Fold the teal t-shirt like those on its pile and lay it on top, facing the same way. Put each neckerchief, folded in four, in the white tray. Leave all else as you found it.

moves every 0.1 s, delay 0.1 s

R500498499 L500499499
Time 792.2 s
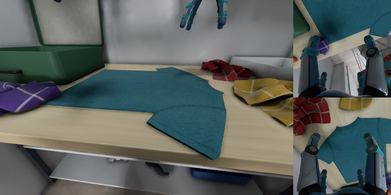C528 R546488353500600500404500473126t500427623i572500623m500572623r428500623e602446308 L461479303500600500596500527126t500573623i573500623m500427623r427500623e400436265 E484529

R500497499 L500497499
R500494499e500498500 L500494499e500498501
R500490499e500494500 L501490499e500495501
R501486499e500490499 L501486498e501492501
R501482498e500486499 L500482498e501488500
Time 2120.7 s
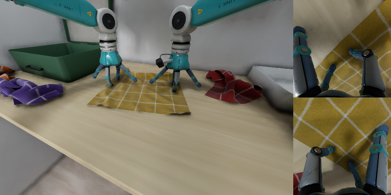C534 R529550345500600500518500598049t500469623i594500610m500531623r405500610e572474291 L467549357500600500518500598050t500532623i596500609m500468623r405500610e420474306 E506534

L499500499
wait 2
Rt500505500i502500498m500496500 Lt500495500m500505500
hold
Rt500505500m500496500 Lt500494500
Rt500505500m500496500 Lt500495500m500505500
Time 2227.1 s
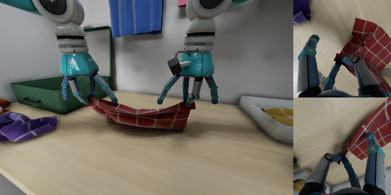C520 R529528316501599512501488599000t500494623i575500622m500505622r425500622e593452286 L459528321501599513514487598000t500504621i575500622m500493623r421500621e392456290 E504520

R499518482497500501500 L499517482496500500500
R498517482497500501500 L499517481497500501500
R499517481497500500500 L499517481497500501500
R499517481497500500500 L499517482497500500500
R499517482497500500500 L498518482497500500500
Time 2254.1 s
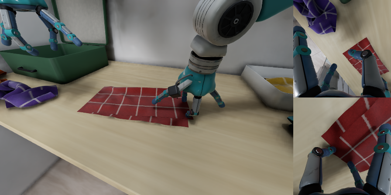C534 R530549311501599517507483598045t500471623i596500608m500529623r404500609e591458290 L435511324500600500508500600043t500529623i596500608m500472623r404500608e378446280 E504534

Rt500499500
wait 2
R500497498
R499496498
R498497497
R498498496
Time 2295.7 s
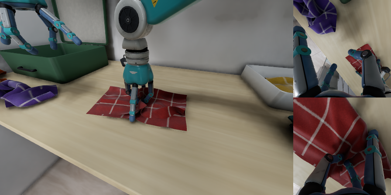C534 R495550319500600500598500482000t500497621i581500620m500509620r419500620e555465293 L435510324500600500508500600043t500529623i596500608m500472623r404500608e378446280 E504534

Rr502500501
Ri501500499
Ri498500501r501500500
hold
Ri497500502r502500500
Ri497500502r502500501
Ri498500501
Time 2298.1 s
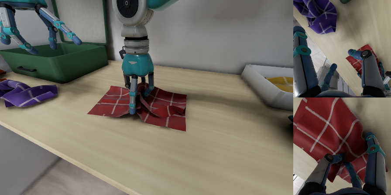C534 R495543319500600500598500482000t500497621i576500622m500509621r425500622e555461292 L435510324500600500508500600043t500529623i596500608m500472623r404500608e378446280 E504534

R501480500
R500481500
R500483499
R500487499 L500499499
R500491500
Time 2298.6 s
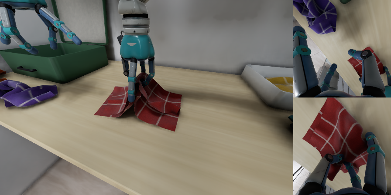C534 R495534319500600500598500482000t500497621i576500622m500509621r425500622e557455292 L435510324500600500508500600043t500529623i596500608m500472623r404500608e378446280 E504534

R500494500
hold
hold
hold
R500493499
R500487499
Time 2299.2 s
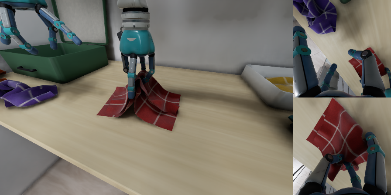C534 R495532320500600500598500482000t500497621i576500622m500509621r425500622e557453292 L435510324500600500508500600043t500529623i596500608m500472623r404500608e378446280 E504534

R500481499
R501477499
R502474499
R502472499
R502472500
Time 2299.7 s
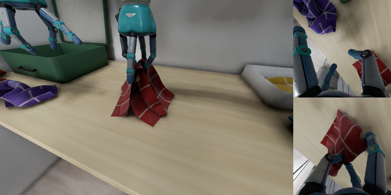C534 R496521320500600500598500482000t500497621i576500622m500509621r425500622e559448291 L435510324500600500508500600043t500529623i596500608m500472623r404500608e378446280 E504534

R503473501
R505475501499501500500
R508476503
R514476507500502500500
R518477509
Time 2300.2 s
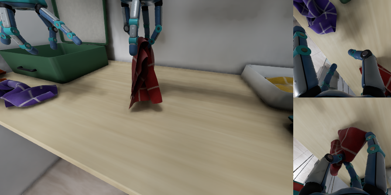C534 R499508321500600499598500481000t500497621i576500622m500509621r425500622e562441289 L435510324500600500508500600043t500529623i596500608m500472623r404500608e378446280 E504534

R521480510500501500500
R522485510500502500500
R521490510
R521493509500501499500
R522495508500501499500
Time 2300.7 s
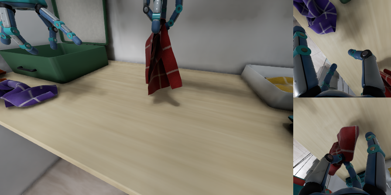C534 R510500327500600499598500478000t500497621i576500622m500509621r425500622e570437288 L435510324500600500508500600043t500529623i596500608m500472623r404500608e378446280 E504534

R523496508500502500500
R524496509e516497497
R525496509500501500500
R526496509501501500500
R527497508500501500500
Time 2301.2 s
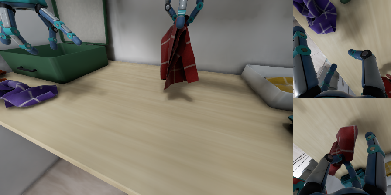C534 R523498332500600499597500476000t500497621i576500622m500509621r425500622e579437287 L435510324500600500508500600043t500529623i596500608m500472623r404500608e378446280 E504534

R526498507500501500500
R523498507500501500500
R518498505
R513498503500501499500
R507498501
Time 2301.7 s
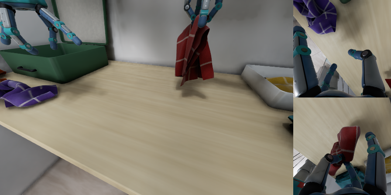C534 R536498336500600499597500474000t500497621i576500622m500509621r425500622e587437286 L435510324500600500508500600043t500529623i596500608m500472623r404500608e378446280 E504534

hold
hold
hold
E493497
E470487
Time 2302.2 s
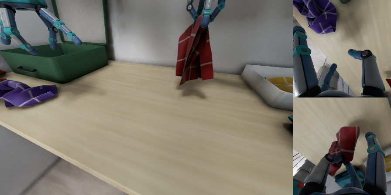C534 R537498337501600499596499474000t500497621i576500622m500509621r425500622e588437286 L435510324500600500508500600043t500529623i596500608m500472623r404500608e378446280 E504534

E440475
E413464
E404460
E416465
E446478
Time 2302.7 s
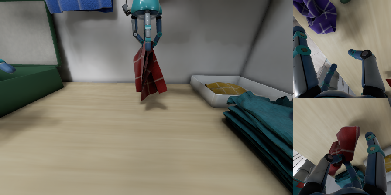C525 R495501342501600500599499510000t500497621i576500622m500509621r425500622e561441312 L405514293500600500471500596043t500529623i596500608m500472623r404500608e368450231 E483525

R500499499500500501500
hold
hold
hold
hold
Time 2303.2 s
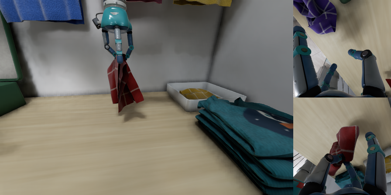C522 R479503339500600500597500524000t500497621i576500622m500509621r425500622e549442320 L397515279500600500459500591043t500529623i596500608m500472623r404500608e368451213 E475522

hold
hold
hold
hold
hold
hold
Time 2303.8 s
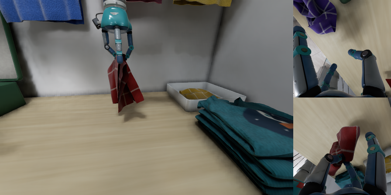C522 R479503339500600500597500524000t500497621i576500622m500509621r425500622e549442320 L397515279500600500459500591043t500529623i596500608m500472623r404500608e368451213 E475522

hold
hold
R501498500500503500500
R502498501500506500500
R503498503500509500500
R503499504500511500500
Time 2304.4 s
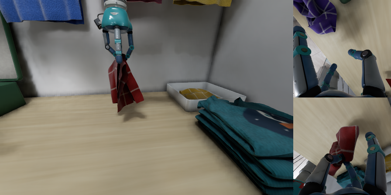C522 R480502340500600499598500518000t500497621i576500622m500509621r425500622e549442320 L397515279500600500459500591043t500529623i596500608m500472623r404500608e368451213 E475522

R503499504500513500500
R503498504500514500500
R504498504501515500500
R504498504501515500500
R504500504500515500500
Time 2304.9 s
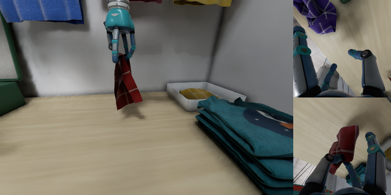C522 R481503343500600500600500492000t500497621i576500622m500509621r425500622e550442320 L397515279500600500459500591043t500529623i596500608m500472623r404500608e368451213 E475522

R504499505500515500500
R504498505500515500500
R503498504500515500500
R503498504500515500500
R504499504500515500500e500495498
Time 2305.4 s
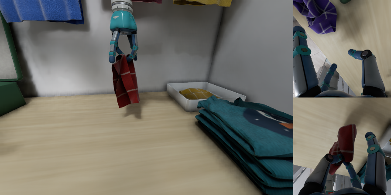C522 R483503346500600500593500464000t500497621i576500622m500509621r425500622e550441320 L397515279500600500459500591043t500529623i596500608m500472623r404500608e368451213 E475522

R504499504500515500500e500495498
R504499503500515500500e501499500
R504499504500515500500
R504499505500515500500
R503498505500515500500
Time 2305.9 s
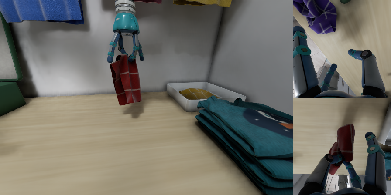C522 R485503348500600500579500439000t500497621i576500622m500509621r425500622e551440319 L397515279500600500459500591043t500529623i596500608m500472623r404500608e368451213 E475522

R503498504500515500500
R504499503500515500500
R504498504500515500500
R504498505500515500500
R503499504501515500500
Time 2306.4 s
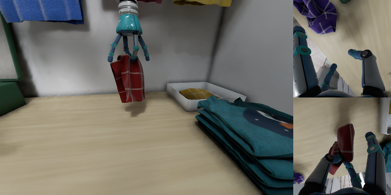C522 R487503351500600499558499418000t500497621i576500622m500509621r425500622e551440319 L397515279500600500459500591043t500529623i596500608m500472623r404500608e368451213 E475522

R503499504501515500500
R503498504500515500500
R504498505500515500500
R504499504500515500500
R504498504500514500500
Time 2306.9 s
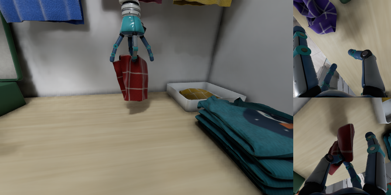C522 R488503354500600500532500405000t500497621i576500622m500510621r425500622e552440319 L397515279500600500459500591043t500529623i596500608m500472623r404500608e368451213 E475522

R503498504500512500500
R503499502500509499500
R501499501500507500500
hold
R501499500500501500500
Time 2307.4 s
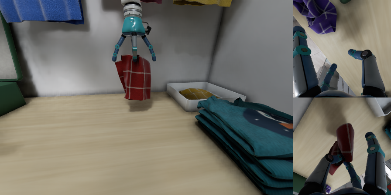C522 R489503356500600500514500401000t500497621i576500622m500510621r425500622e551440319 L397515279500600500459500591043t500529623i596500608m500472623r404500608e368451213 E475522

R501498499
hold
hold
hold
hold
